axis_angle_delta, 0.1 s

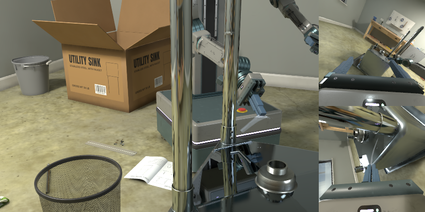R 624 -163 439, 85 -8 -52, -52 -13 -84, 2. L 369 299 548, 87 -48 -10, -40 -81 44, 110. Camera 1512 -795 852, -89 30 -34, 33 94 -3

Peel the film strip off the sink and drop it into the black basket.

right position: -5.2 -1.0 0.1; rotation: 0.59 0.37 -0.72 1.4; gripper: 0.5
left position: 0.0 0.0 0.0; rotation: -0.10 -0.06 0.99 0.1
